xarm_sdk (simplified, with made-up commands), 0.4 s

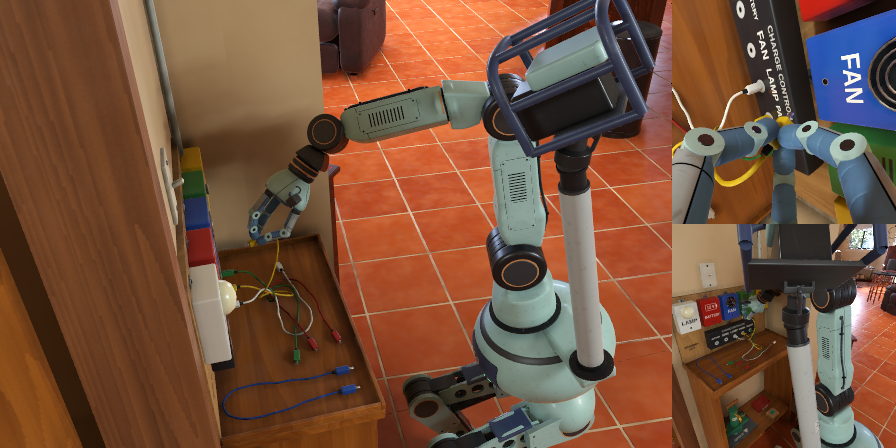R 550 -38 224, 68 19 -71, 62 -66 42, 4, tips 0 -13 146, 3 2 143, -12 7 146. Base. Camera 589 1074 966, -15 -82 -55, -98 21 -5
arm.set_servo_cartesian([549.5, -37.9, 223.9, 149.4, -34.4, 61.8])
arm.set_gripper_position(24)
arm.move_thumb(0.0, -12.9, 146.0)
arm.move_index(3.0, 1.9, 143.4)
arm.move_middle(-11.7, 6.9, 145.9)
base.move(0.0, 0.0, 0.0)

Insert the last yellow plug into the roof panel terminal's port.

arm.set_servo_cartesian([539.4, -136.3, 232.1, 149.8, -36.5, 44.3])
arm.set_gripper_position(0)
arm.move_thumb(-1.0, 5.5, 135.5)
arm.move_index(-1.5, -0.7, 140.9)
arm.move_middle(6.7, -11.5, 130.5)
